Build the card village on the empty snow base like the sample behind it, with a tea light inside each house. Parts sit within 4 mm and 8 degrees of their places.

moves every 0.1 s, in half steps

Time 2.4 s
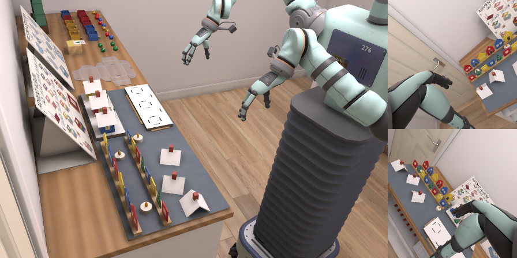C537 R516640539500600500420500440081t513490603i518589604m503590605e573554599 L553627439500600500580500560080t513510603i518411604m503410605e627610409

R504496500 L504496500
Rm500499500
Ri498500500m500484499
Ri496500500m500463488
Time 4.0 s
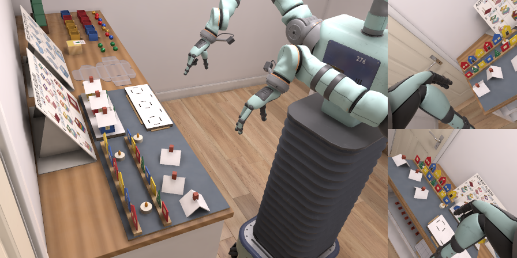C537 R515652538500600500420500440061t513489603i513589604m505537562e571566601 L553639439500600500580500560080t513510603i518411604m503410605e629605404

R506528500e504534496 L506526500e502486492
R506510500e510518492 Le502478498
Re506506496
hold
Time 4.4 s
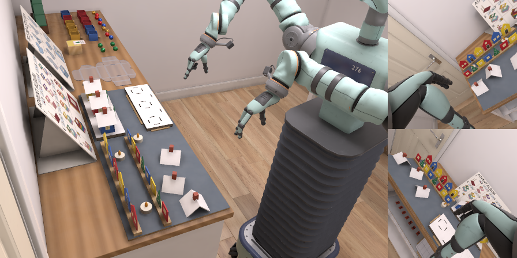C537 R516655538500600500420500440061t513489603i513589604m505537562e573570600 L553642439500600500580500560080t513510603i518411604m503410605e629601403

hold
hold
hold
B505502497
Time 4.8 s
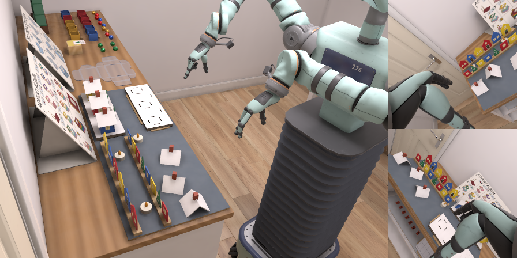C537 R516655539500600500420500440061t513489603i513589604m505537562e573570600 L553641439500600500580500560080t513510603i518411604m503410605e629601403

B515505490
B529509482
R496500490 B541512475
B550515469
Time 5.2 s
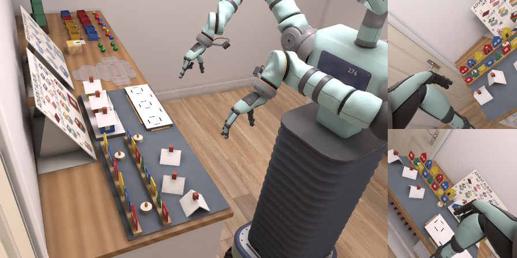C537 R510655536500600499416499445061t513489603i513589604m505537562e570570594 L541641434500600500584500555080t513510603i518411604m503410605e616601395

B555517466
B556517465
B554516466
B548514470
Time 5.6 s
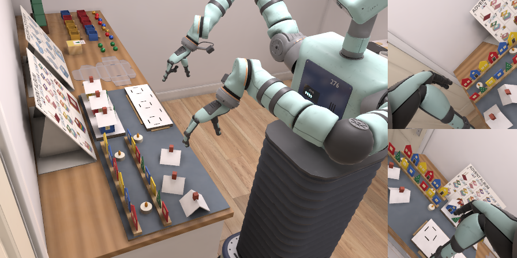C537 R496655529500600500411500454061t513489603i513589604m505537562e564570583 L516642425501600500589499546080t513510603i518411604m503410605e589601380

B539512476
B527508484
B513504492
hold
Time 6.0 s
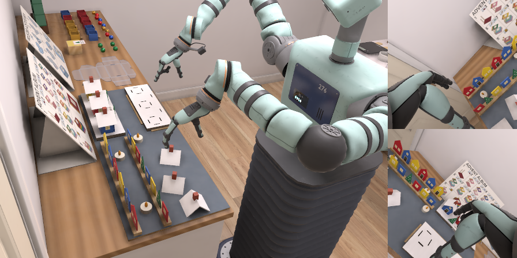C537 R490655528500600500409500458061t513489603i513589604m505537562e561569577 L506642423501600500591499542080t513510603i518411604m503410605e574601373

hold
hold
hold
hold
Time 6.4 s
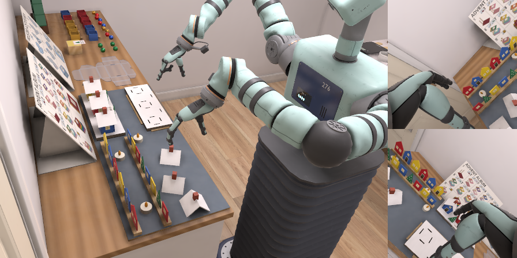C537 R492655529500600500409500458061t513489603i513589604m505537562e560570577 L508641424500600500591500542080t513510603i518411604m503410605e574601373

hold
hold
hold
hold
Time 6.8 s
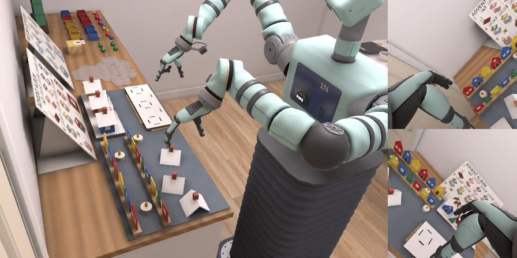C537 R491655528500600500409500458061t513489603i513589604m505537562e560570577 L507642423500600500591500542080t513510603i518411604m503410605e574601373

hold
R502498500500502500500
R496502500498506498500e493516512
R492508502496512496500e487534521
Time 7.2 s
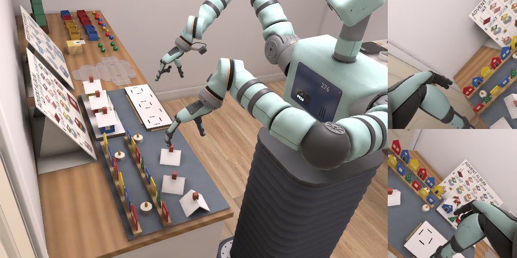C537 R491656529501600499408500460061t513489603i513589604m505537562e560571578 L508641423500600500591500542080t513510603i518411604m503410605e574601373

R488514503496520494500e483550531
R484520505494528492500e476568537
R476526505492536492500e468588539
R470532501492544492500
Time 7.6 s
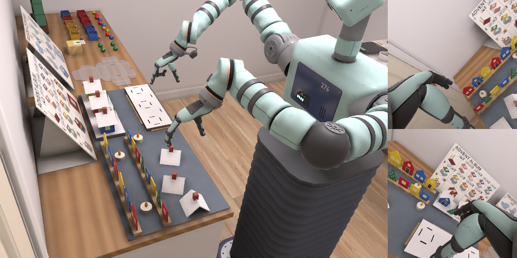C537 R486662530507599492402506484061t513489603i513589604m505537562e555585585 L508641424500600500591500542080t513510603i518411604m503410605e574601373

R464534492490550492500e455624524
R461536484490554496500
R459536472492556498500e444638488 Le498504502
R460534460492558502500e441644465
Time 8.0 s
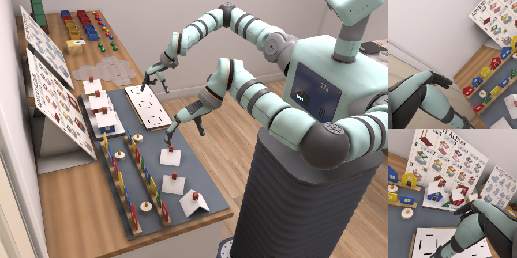C537 R476670525506598482403510524061t513489603i513589604m505537562e544613587 L508641424500600500591500542080t513510603i518411604m503410605e574601373

R462528450494558506500e442636445
R466520443496554508500e445624428
R473510439496550510500e452610414
R479500435495544514500e462594408
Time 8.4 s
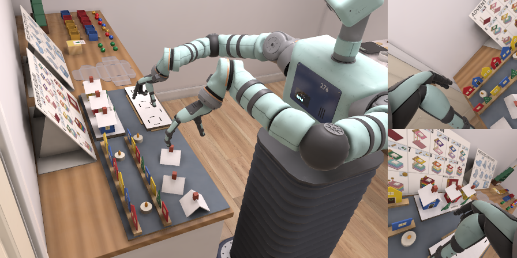C537 R468674513493597478420508559061t513489603i513589604m505537562e533640573 L508641423500600500591500542080t513510603i518411604m503410605e574602373

R485494437497538516500e470576409
R490490442499530514500e476558415
R496488452499522512500e483542429
R499488466500516510500e490528448
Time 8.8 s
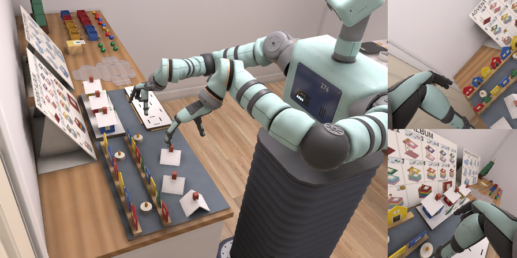C537 R465673502479596480434502575061t513489603i513589604m505537562e527653555 L508642423500600500591500542080t513510603i518411604m503410605e574601373

R501492480500510508500e495516468
R502494490
hold
R504496500
hold
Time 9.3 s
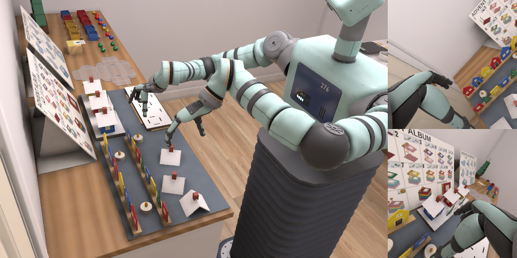C537 R465673500476595480436500577061t513489603i513589604m505537562e527655551 L508642423500600500591500542080t513510603i518411604m503410605e574601373

hold
hold
R504494498
R506492498
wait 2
R504494498
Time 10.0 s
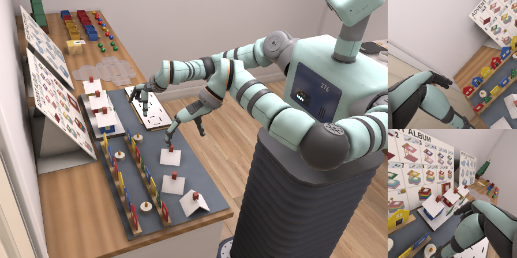C537 R465672500476595480436500577061t513489603i513589604m505537562e527655551 L508642424500600500591500542080t513510603i518411604m503410605e574601373

R504486498t500506501i500495501
R502476498t500511501i500489501
R502472500t500512501i500487501
R504474500t500512500i500487500
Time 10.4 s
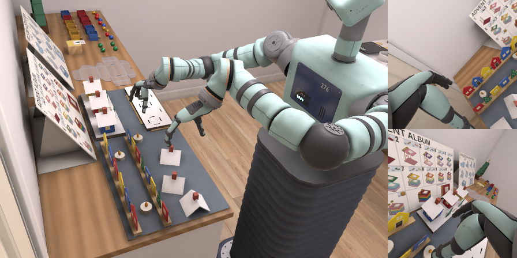C537 R465668500476595480436500577046t513499605i513578605m505537562e526654551 L508642423500600500591500542080t513510603i518411604m503410605e574601373

Rt500506500i500499500
R502500498t500511500i500489500m500500499
R502520500t500503500i500497500m500501500
R504538500t500507500i500493500m500500499
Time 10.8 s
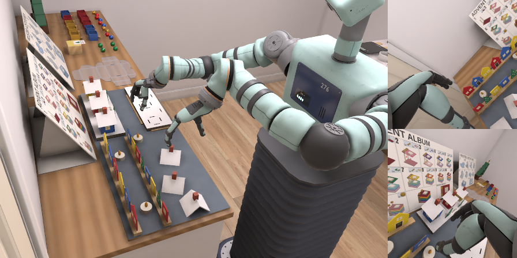C537 R465669500476595480436500577031t513509605i513568605m505537562e526654551 L508642423500600500591500542080t513510603i518411604m503410605e574601373

R504554500t501522496i501480496m500500498
R504566500t500502500i500496500m500499500
R502570500t500495500i500506500m500500501
R502566500
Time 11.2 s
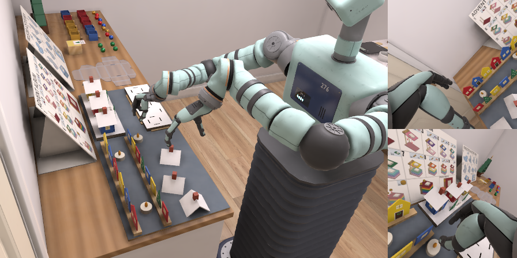C537 R465684500476595480436500577021t513516604i513562605m505536562e530658552 L508642424500600500591500542080t513510603i518411604m503410605e574601373

R504556498
R504544498
R504532500t500499500e502502500
R504520500
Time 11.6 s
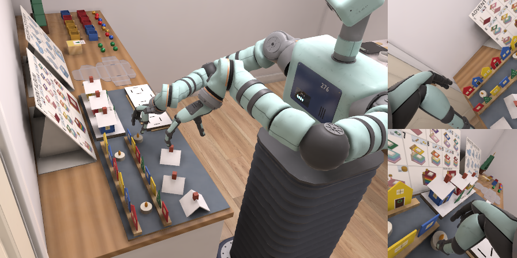C537 R465695500476595480436500577029t513511604i513568605m505537562e532661553 L508642423500600500591500542080t513510603i518411604m503410605e574601373

R502508500
hold
hold
hold
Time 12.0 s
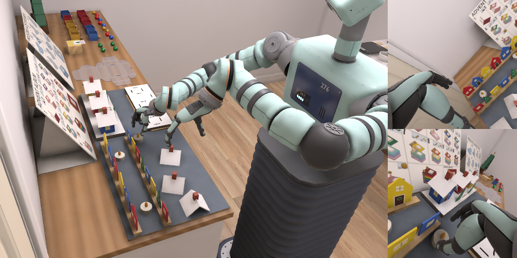C537 R465696500476595480436500577030t513510604i513568605m505537562e532661553 L508642424500600500591500542080t513510603i518411604m503410605e574601373

R502504498
R502516498
R502526498
R502530498
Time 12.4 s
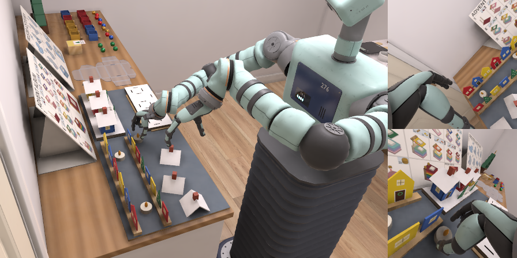C537 R465701500476595480436500577030t513510604i513568605m505537562e532662552 L508642424500600500591500542080t513510603i518411604m503410605e574601373

R504526500
R504520500
R502514500
R502508500
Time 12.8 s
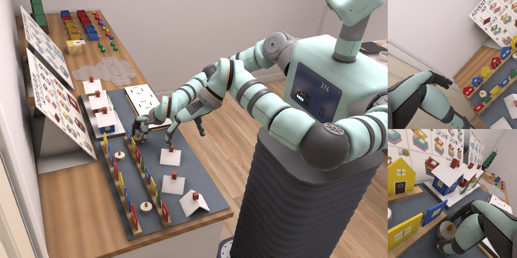C537 R465706500476595480436500577030t513510604i513568605m505537562e533663552 L508642424500600500591500542080t513510603i518411604m503410605e574601373

R504502500
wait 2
R502496498
Rt500503500i500497500
Rt500506500i500495500
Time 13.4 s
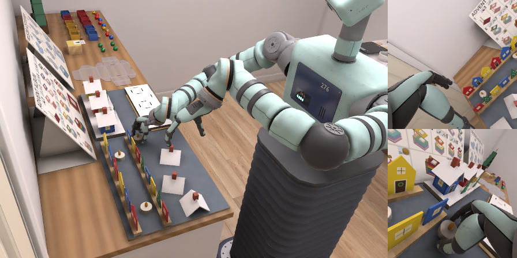C537 R465707500476595480436500577028t513511604i513567605m505537562e534664552 L508642423500600500591500542080t513510603i518411604m503410605e574601373

Ri500495500
Rt500504500i500495500
Rt500504500i500496500
Ri500496500
Rt500499500i500501500
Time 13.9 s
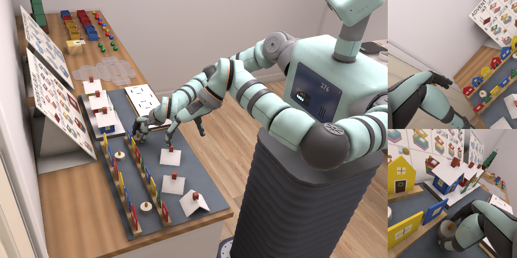C537 R465707500476595480436500577021t513516605i513562605m505537562e534664552 L508642423500600500591500542080t513510603i518411604m503410605e574601373

Rt500503500i500497500
Rt500508499i500493499m500500497
Rt501511498i501490498
R502494500
R502484500t500511498i501489498m500500497
R502472502
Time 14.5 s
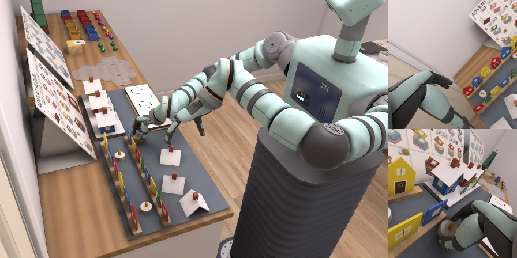C537 R465705500476595480436500577018t513518604i513561605m505537559e533663552 L508642423500600500591500542080t513510603i518411604m503410605e574601373

R501460512m500500497e491484512
R499452526t501511498m500500497
R494454552500496500500
R491462576500492500500
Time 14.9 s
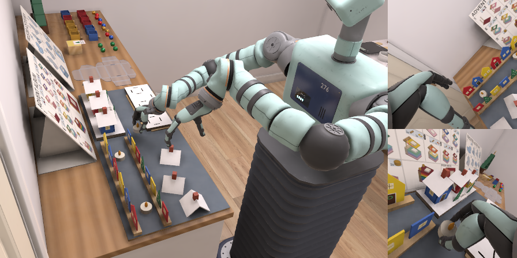C537 R464697506476595480435500576018t512518604i513560605m505537555e533659558 L508642423500600500591500542080t513510603i518411604m503410605e574601373

R488470590500492500500m500500498
R488476596500492500500
R488482600500490500500e527446569
R488486600500490500500e529444563
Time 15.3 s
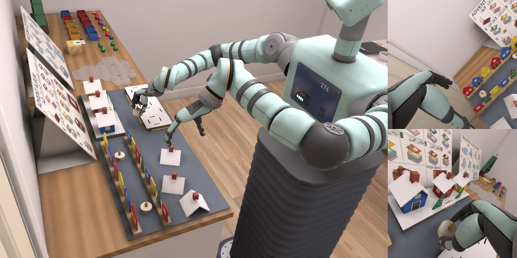C537 R461692527478595478430500571018t513518604i513560605m505537553e539648575 L508641424500600500591500542080t513510603i518411604m503410605e574601373

R486488599500490500500
R486492599502492500500
R488496600502492500500
R488498600500490500500
